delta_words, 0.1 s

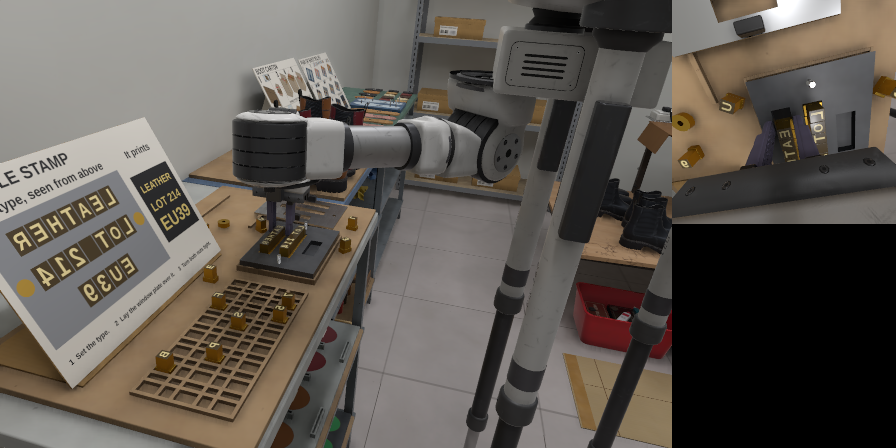R -92 452 953, 0 100 0, 97 0 -25, 27. Base. Camera 502, 3 42 91, 100 -6 0

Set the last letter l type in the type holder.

R up 5
